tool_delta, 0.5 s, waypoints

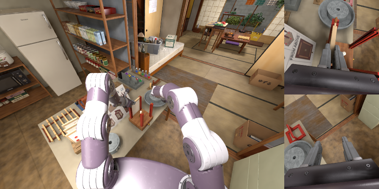R 244 598 532, 68 67 29, 39 0 -92, 53. L -74 673 569, 45 71 55, 77 0 -63, 11. Base. Camera 1668, 0 71 70, 100 0 0

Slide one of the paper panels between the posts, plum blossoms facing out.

R500500500 L497501504500500500497 B500500500
